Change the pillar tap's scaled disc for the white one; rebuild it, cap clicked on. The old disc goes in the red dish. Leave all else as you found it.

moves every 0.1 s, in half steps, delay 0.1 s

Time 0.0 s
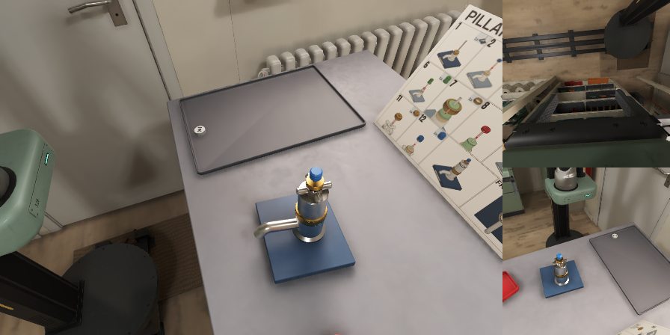C550 R414589248500600500470500595110e366480307

hold
B500496500
B500486500
B500472500
B500458500
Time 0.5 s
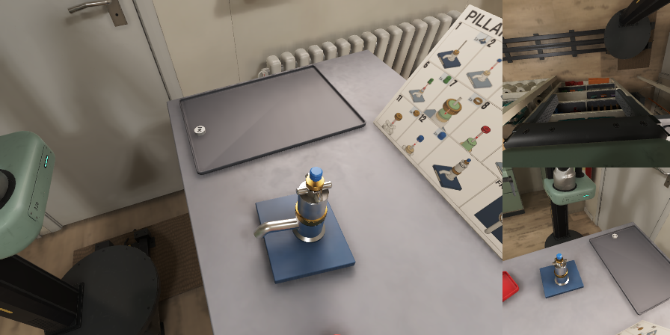C550 R416589243500600500470500595110e368480301

B500448500
B500442501
B500440501
B500441500
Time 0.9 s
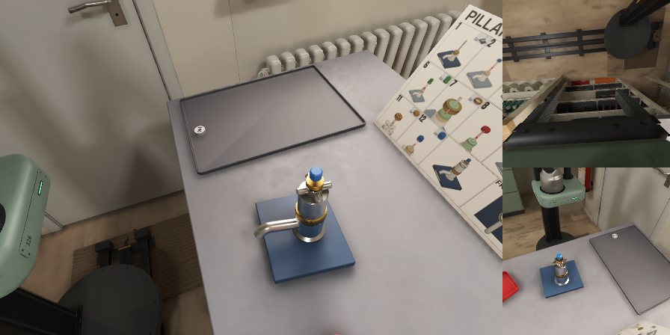C550 R423589219500600500469500595110e375480278

B500446500
B500454500
B500465500
B500478500
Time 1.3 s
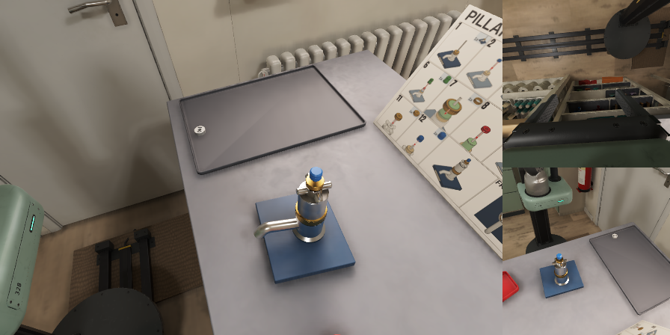C550 R430589199500600500470500595110e382480258

B500491501
hold
hold
hold
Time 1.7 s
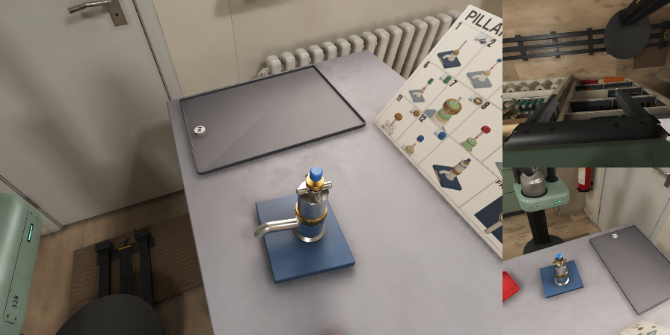C550 R430589197500600500469500595110e382480256

hold
hold
R507500510
R518498524500504500500
R535494546500512500500
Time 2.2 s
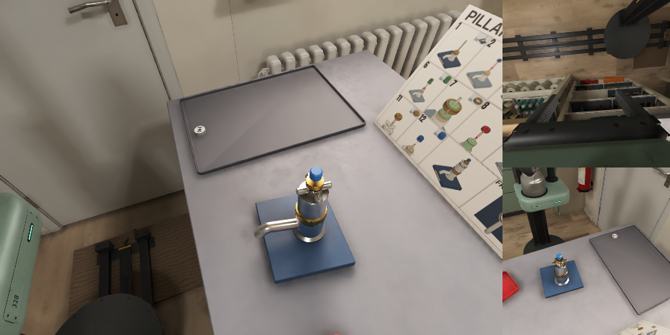C550 R432589199500600500470500595110e383480257

R549490567500518500500
R559488578500522500500
R561488583500526500500
R563488583500528500500
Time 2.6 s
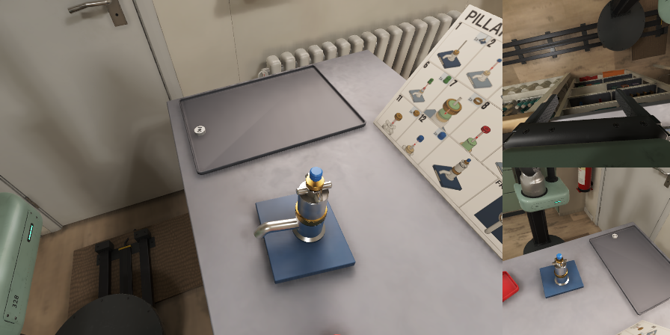C550 R443586213500600500484500599110e384479263

R563486585500526500500
R561486584502526501500
R561486583502526499500
R563488583501526498500
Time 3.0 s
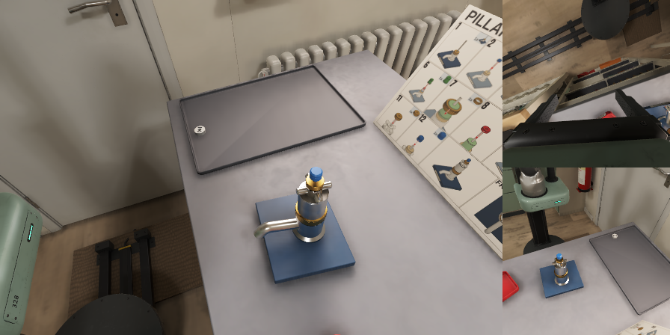C550 R456583232500600500505500600110e387479267

R563488583500526500500
R563488583500526500500
R563488583500526500500
R563486583501526498500
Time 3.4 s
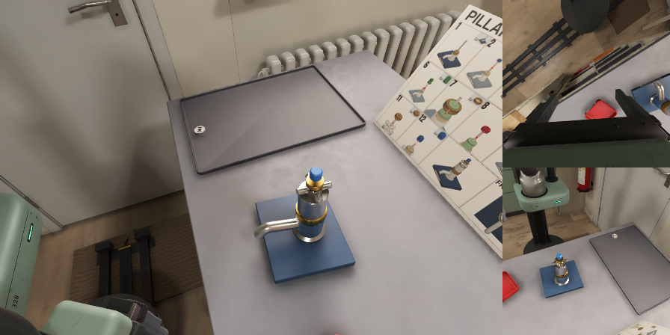C550 R470581250500600499525501597110e393481270

R561488583502526499500
R561488583502526501500
R563488583500526500500
R563488583500526500500
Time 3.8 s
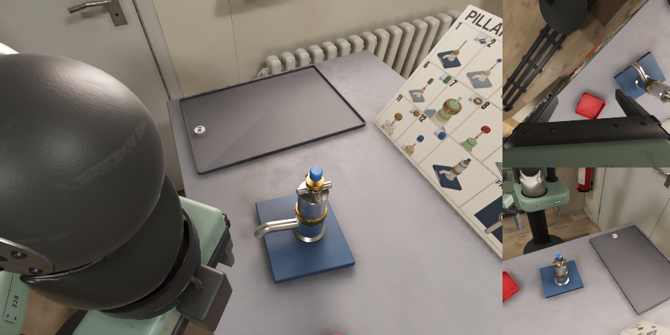C550 R484578269499600500544500590110e402484274

R561486584501526498466
R561488583501526498500
R561488583500526500500
R563488583500526500500e555536526
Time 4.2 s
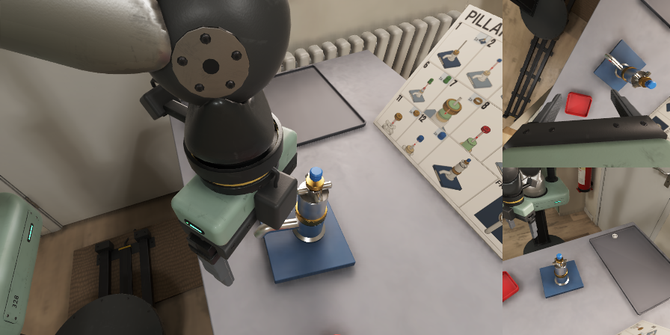C550 R498575287500600500561500579076e413490281

R563488583501526498500
R561490578501524498500
R555498575500522500500
R542514556500516500500
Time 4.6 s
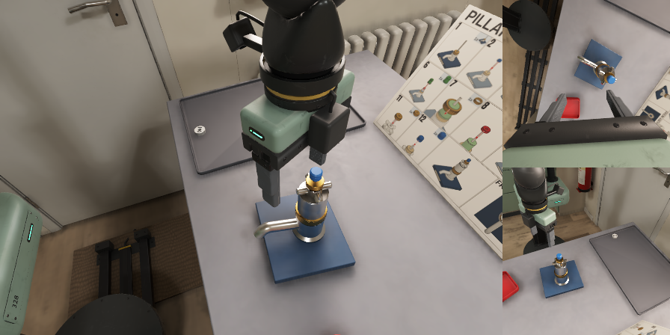C550 R511572305500600500575501566076e426500288

R527528537501510498500
R514528517502506499500
R505522506
hold
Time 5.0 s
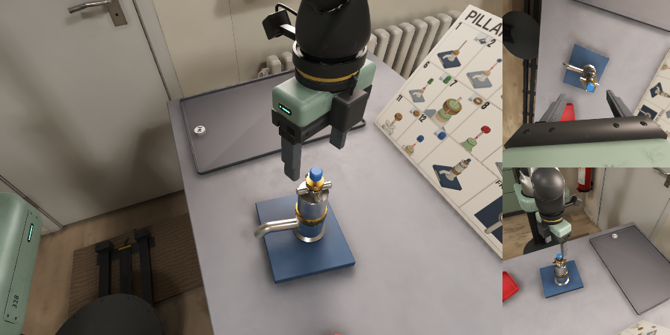C550 R516577312500600500580500560076e430504291

hold
R500500500
hold
hold
R505512506500500500460
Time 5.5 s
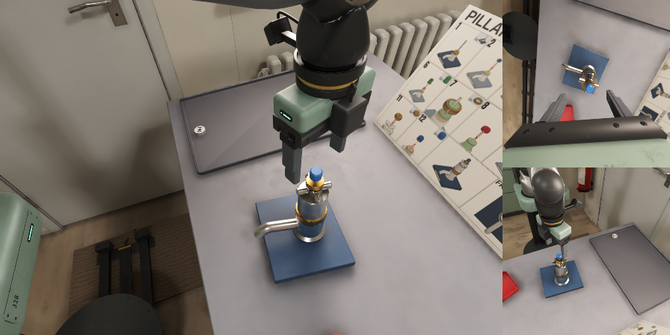C550 R516578312500600500580500560076e430504291

R508526509500500500460
R506534508498500499463
R501532502
R501526502500500500500
